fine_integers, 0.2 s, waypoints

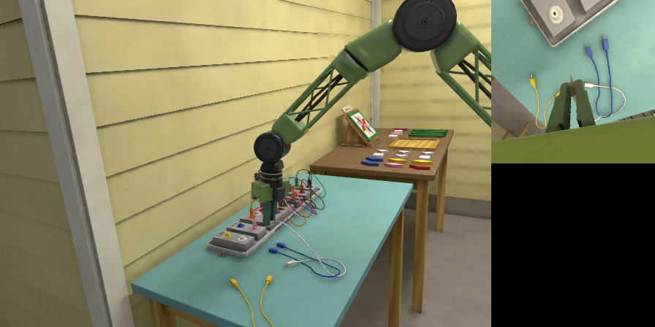R 873 209 940, 9 7 -99, -29 -95 -9, 11. Base. Camera 357 1053 1400, 55 -80 -26, -83 -55 -8
87319,20922,94032,-30218,4612,-1223,1060,0,0,0

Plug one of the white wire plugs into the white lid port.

89926,20364,94123,-29238,7005,1640,25,1,-9,0
